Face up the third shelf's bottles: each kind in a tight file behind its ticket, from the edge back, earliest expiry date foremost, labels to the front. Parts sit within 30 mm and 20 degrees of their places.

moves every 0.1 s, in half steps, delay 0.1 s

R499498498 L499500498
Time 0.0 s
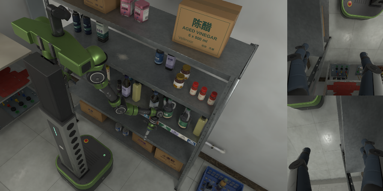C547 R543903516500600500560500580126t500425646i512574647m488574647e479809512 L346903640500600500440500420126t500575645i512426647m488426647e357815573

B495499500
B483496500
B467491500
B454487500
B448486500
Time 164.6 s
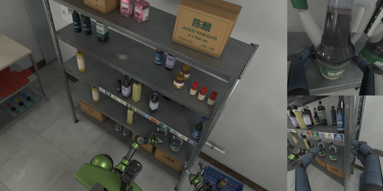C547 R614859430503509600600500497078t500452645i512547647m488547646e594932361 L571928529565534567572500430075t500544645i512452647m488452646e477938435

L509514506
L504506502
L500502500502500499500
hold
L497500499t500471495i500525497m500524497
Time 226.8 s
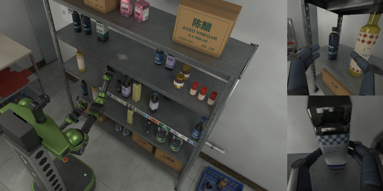C547 R462840672550526583586500448051t500466645i512534647m488534647e430862541 L383919622488500599599500512079t500549646i512453646m488452646e311944508

R494496487
R487496477
R477496460
R468496444
R456494426
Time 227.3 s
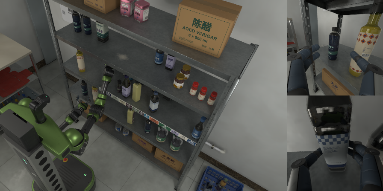C547 R460841669550526583586500448051t500466645i512534647m488534647e429867541 L383919622488500599599500512079t500549646i512453646m488452646e311944508

R448494412
R439496399
R435496389 L501496497t500501500i500499500
R432496384 L504484495500506500500
R430496381 L507466493500512500500
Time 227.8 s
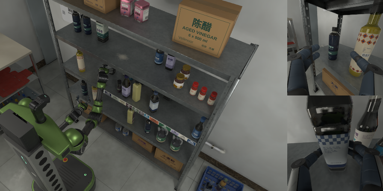C547 R449840649550526583586500449051t500466645i512534647m488534647e424886536 L383919622488500599599500512079t500549646i512452646m488452646e311944508

R430498381 L514434489500524500500
R430498381 L521406484500534500500
R430498381 L527382483500542500500
R430496381 L530372480502548499500
R428496382 L530366480502550499500
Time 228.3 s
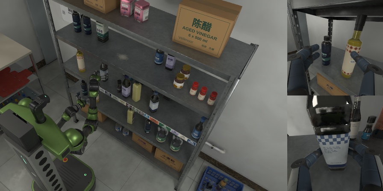C547 R434840625550526583586500449051t500466645i512534647m488534647e417901529 L387903620508501600600500492080t500549646i512452646m488452646e313944509

R429496384 L526366478502550499500
R436496391500496500500 L512364478503550501500
R445492400500488500500 L495366477503550501500
R459488419500478500500 L476366478500550500500
R471480438500468500500 L465368475500550500500
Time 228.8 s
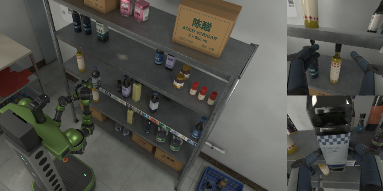C547 R419840600545525586589500454051t500466645i512534647m488534647e409909524 L390872615547500588588500453080t500549646i512452646m488452646e324942530

R484478453500460500500 L463368469500550500500
R489474462499456498500 L470370462501548502500
R492474462499454498500 L483372452501548502500
R492472462500452500500 L495374444501546502500
R492472462500452500500 L504380433500546500500
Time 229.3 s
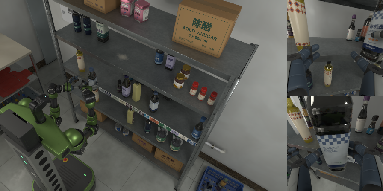C547 R416836593520526594598499479051t500466645i512534647m488534647e418907525 L385847608572500569569500428080t500549646i512452646m488452646e327932556

R493472464500452500500 L508386424500542500500
R493472464500452500500t500527492m500475493 L510400410500538500500
R493474467500452500500 L512410397500532500500
R493472467500454500500 L512422390502530499500
R494474468500458500500 L511430393502526499500
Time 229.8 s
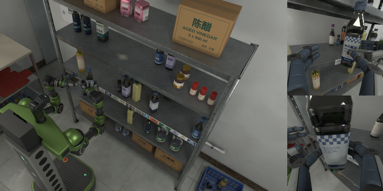C547 R413830585484526595599499517051t500466645i512534647m488534647e436901525 L387823588590500545545500410080t500549646i512452646m488452646e330909583

R495478474500466500500 L510446412502520499500
R498486482500478500500 L506462436500514500500
R498490489500488500500 L503478465
R498494494501494502500 L501488483
L500494493499502498500
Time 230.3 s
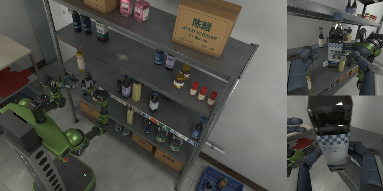C547 R412828582468526591594499533051t500466645i512534647m488534647e441898524 L389816575593500536536500407080t500549646i512452646m488452646e334900588

R499496496 L499498496
hold
hold
hold
hold
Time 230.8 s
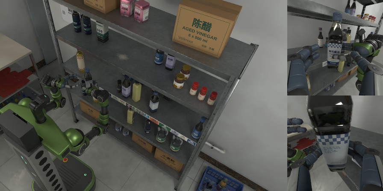C547 R412828581468526591594500534051t500466645i512534647m488534647e441898524 L389816575594500535535500406080t500549646i512452646m488452646e335900588

hold
R501498497
hold
hold
L509498499
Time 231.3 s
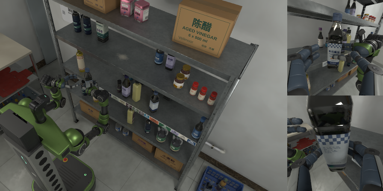C547 R412828581468526591594500534051t500466645i512534647m488534647e441898524 L389816575594500535535500406080t500549646i512452646m488452646e334900588

L519498504
L537498509
L550498515
L557498518
L557498518
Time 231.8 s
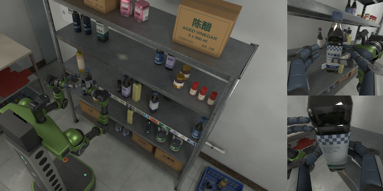C547 R412828582468526591594500533051t500466645i512534647m488534647e441898524 L395816577594500535535500406080t500549646i512452646m488452646e340900587

L550498515503500501500
L545498514
L541498512
L538498511
L532498508
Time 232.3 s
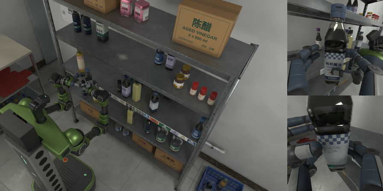C547 R412828581468526591594500533051t500466645i512534647m488534647e441898524 L406816581594500535535501406080t500549646i512452646m488452646e348901582

L520498506
L511498502
hold
hold
Lt500497500i500504500m500505500
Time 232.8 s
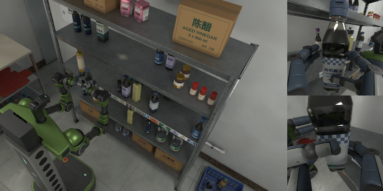C547 R412828581468526591594500533051t500466645i512534647m488534647e441898524 L410815583594500535535501406080t500549646i512452646m488452646e352901581

L498498497t500496500i500505500
Rt500527493i500475493 Lt500496500i500505500m500506500
Lt500496500i500505500m500505500
Lt500496500i500505500m500505500
Lt500496500i500505500m500505500
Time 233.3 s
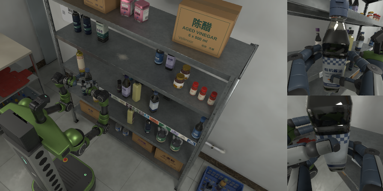C547 R412828581468526591594500533051t500466645i512534646m488534647e441898524 L410815583594500535535501406070t500545646i512458646m488459646e352901581

Lt500495500i500505500m500505500
Lt500495500i500505500m500505500
Lt500495500i500505500m500505500
Lt500495500i500505500m500505500
Lt500495500i500505500m500500501
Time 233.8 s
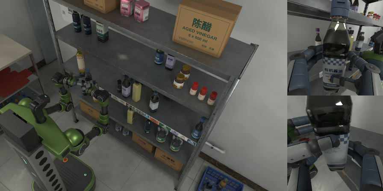C547 R412828581468526591594500533051t500466645i512534646m488534647e441898524 L410815583594500535535501406057t500538646i512464647m488465646e352901581

Lt500499500i500501500m500501500
Lt500489498i500508499m500509499
Lt500479494i500516496m500518496
Lt500471490i500523494m500523494
Lm500523494
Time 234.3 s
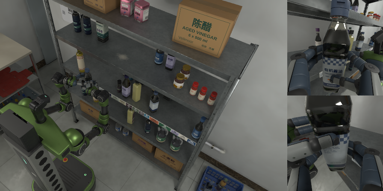C547 R412828581468526591594500533051t500465645i512534646m488533646e441898524 L410815583594500535535501406052t500535645i512466646m488466647e352901581

Lt500472491i500524494m500524494
hold
R501498497500498500500 Lm500525494
hold
hold
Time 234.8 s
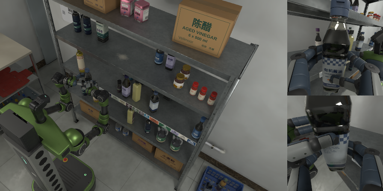C547 R412828582467526591594500534051t500465645i512533646m488533646e441898524 L410815583594500535535501406051t500534645i512466646m488466647e352901581

hold
R498496497
L498496497
L497496495
hold
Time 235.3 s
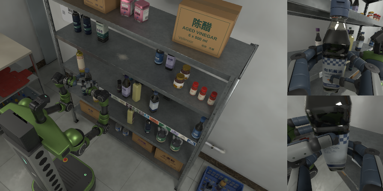C547 R412828582467526591594500534051t500465645i512533646m488533646e441898524 L410815583594500535535501406051t500534645i512466646m488466647e352901581

hold
hold
R501500497500500500500t500522495i500482496m500482496
Rt500507499i500494499m500494499
Rt500499500i500501500m500501500
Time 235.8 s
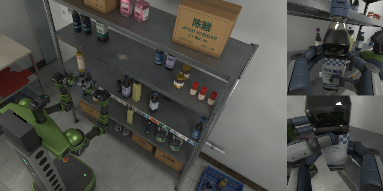C547 R412828581467526591594500534052t500464645i512534646m488533646e441898524 L409815582594500535535501406051t500534645i512466646m488466647e352901581

Rt500498500i500502500m500502500
R499498498t500497500i500503500m500503500
Rt500497500i500504500m500504500
Rt500492500i500509500m500509500
hold
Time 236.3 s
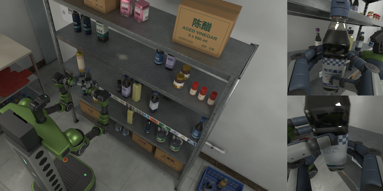C547 R412828582467526591594500534060t500460645i512537646m488537646e441898524 L409816582594500535535501406051t500534645i512466646m488466647e352901581

Rt500495500
hold
R499498496
R502498489
R506498480
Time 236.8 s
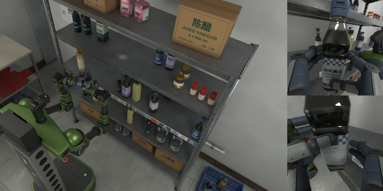C547 R412828581467526591594500534072t500454645i512544646m488544646e441898524 L409816582594500535535501406051t500534645i512466646m488466647e351901581

R513498461
R519500445
R526502433500502500500
R534508428502504499500 L499494496
R550520430503508501500 L492488488500502500500
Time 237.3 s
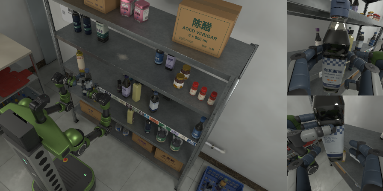C547 R416828572468526591594500533072t500454645i512544646m488544646e446899521 L409816582594500535535501406051t500534645i512466646m488466647e351901581

R565532431506510501500 L485480477500506500500
R582546435507514503500 L471464455500512500500
R590554437508518502500 L460446435500518500500
R596558438508520502500 L450432420500522500500
R596558438508522502500 L445426412500524500500
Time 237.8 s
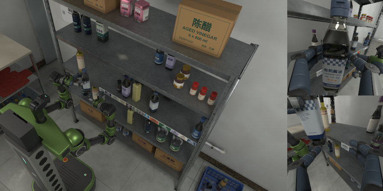C547 R432837558477521595597500524072t500454645i512544646m488544646e456909506 L405809575596500528528500404051t500534645i512466646m488466647e351896585

R596560438508522502500 L443426408499524498500t500473493m500525493
R595560441508522502500 L443426408499524498500
R595560441510520501500 L443426408499524498500
R595560441510520501500 L443424408500526500500
R592558443509520499500 L443424408500526500500
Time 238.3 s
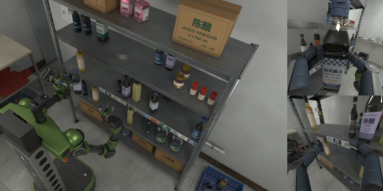C547 R453849546491514599600500509072t500454645i512544646m488544646e457923483 L393794555599500511511500401051t500535645i512466646m488466646e347876595

R585552447507520500500 L443424408500526500500
R566540459504516499500 L441426409501526497500
R545528471504510499500 L441426409501526497500
R525516484 L444428414499524498500
L450432420499522498500
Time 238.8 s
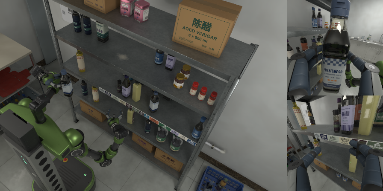C547 R468859537503509600600500497072t500454645i512544646m488544646e451931468 L381779535600501492492500400051t500535645i512466646m488466646e339853602

R501500497500502500500 L460446435499518498500
L472462454499514498500
R497498499 L484478475
hold
hold
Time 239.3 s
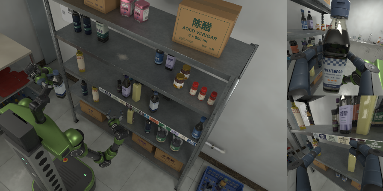C547 R469860536504509600600500496072t500454645i512544646m488544646e450932467 L374770524598500481481499402051t500535645i512466646m488466646e332838603

hold
hold
hold
hold
L497498499
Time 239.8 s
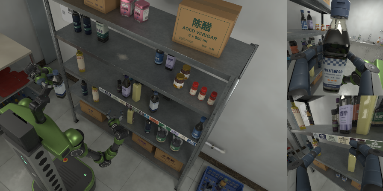C547 R469860536504509600600500496072t500454645i512544646m488544646e450932467 L374770524598500481481499402051t500535645i512466646m488466646e332838603

hold
hold
hold
hold
L503510505500498500500
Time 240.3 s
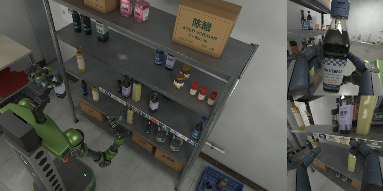C547 R469860536504509600600500496072t500454645i512544646m488544646e450932467 L374770524598500481481499402051t500535645i512466646m488466646e332839603

L511524517500496500500
L522550534500492500500
L534572549502488499500
L542590561502484499500
L545598566500484500500
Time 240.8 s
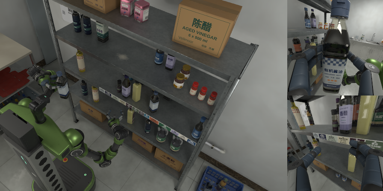C547 R469860536504509600600500496072t500454645i512544646m488544646e450932467 L378779531599500486486500401051t500535645i512466646m488466646e335848603

L545602569500482500500
L545602569501482502500
L547602569501482502500
L549598571501480502500
L549598571500480500500
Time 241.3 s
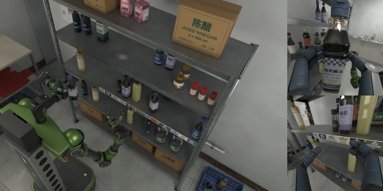C547 R469860536504509600600500496072t500454645i512544646m488544646e450932467 L389801546600500498498500400051t500535645i512466646m488466646e343878596

L550596573500478500500
R497498499 L550596573500476500500
L551596574501476502500
L551596574501476502500
L550596573501476502500
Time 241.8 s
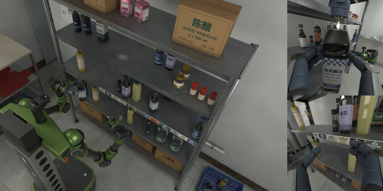C547 R469860536504509600600500496072t500454645i512544646m488544646e450932467 L400823563599499515515500401051t500535645i512467646m488467646e345906580

L544602564500474500500
L538608554500474500500
L527616542500472500500
L522622534500470500500
L519626526500468500500
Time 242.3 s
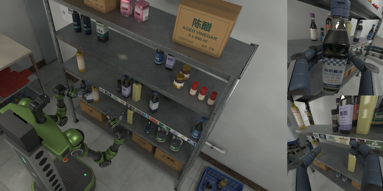C547 R469860536504509600600500496072t500454645i512544646m488544646e450932467 L409846576594500533533500406051t500535645i512467646m488467646e340927558

L518628524500468500500
L519628526500466500500
L521628529501464502500
L527624535501460502500
L530622538500458500500
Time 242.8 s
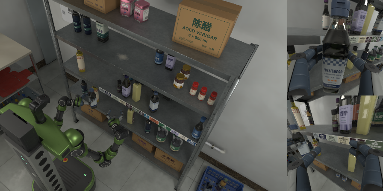C547 R469860536504509600600500496072t500454645i512544646m488544646e450932467 L414877584581500558558500419051t500535645i512467646m488466646e324943523

L532620541500458500500
L529622541500460500500
L528620539500464500500
L527620537500468500500
L532604546501472497500
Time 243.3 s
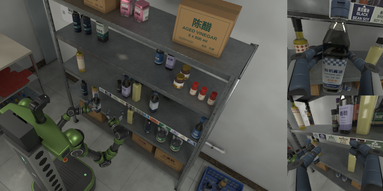C547 R469860536504509600600500496072t500454645i512544646m488544646e450932467 L420904593561500579579501439051t500535645i512467646m488467646e314944511

L539586556499478498500
L548554574499484498500
L554528587500492500500
L552508588
L547498579
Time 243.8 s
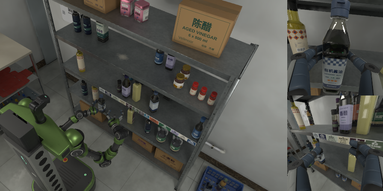C547 R469860536504509600600500496072t500454645i512544646m488544646e450932467 L429917607552500585585500448051t500535645i512467646m488467646e320944516

L537498564
L529500552
L522508541
L517516530
L509518518
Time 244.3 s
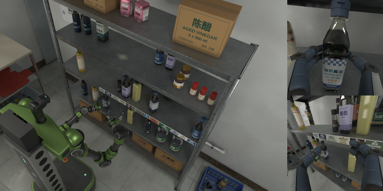C547 R469860536504509600600500496072t500454645i512544646m488544646e450932467 L437918620552500585585501448051t500535645i512467646m488467646e330942525

L505516511
L501510504
hold
L499502498
L499504498t500479495i500518495m500519495
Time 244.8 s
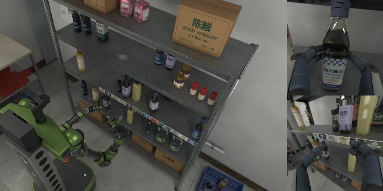C547 R469859536504509600600500496072t500454645i512544646m488544646e450932467 L438921622552500585585500448051t500535645i512466646m488467646e332941527

Lt500493499i500506499m500507499
Lt500501500i500499500m500499500
Lt500502500i500498500m500498500
Lt500503500i500497500m500497500
Lt500504500i500497500m500497500
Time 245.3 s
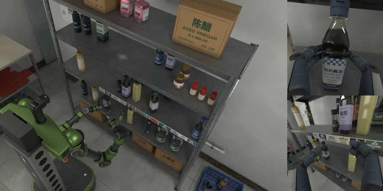C547 R469860536504509600600500496072t500454645i512544646m488544646e450932467 L438921622552500585585500448056t500537645i512464646m488464646e332941527

Lt500511500i500489500m500489500
Lt500509500i500491500m500491500
hold
Li500498500
hold
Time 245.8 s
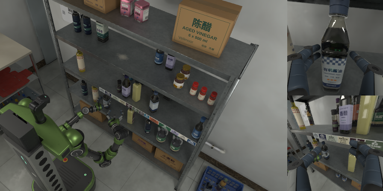C547 R469860536504509600600500496072t500454645i512544646m488544646e450932467 L438922622552500585585501448075t500547645i512454646m488455646e332941527

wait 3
L498496501
hold
hold
L492498491
L485498481
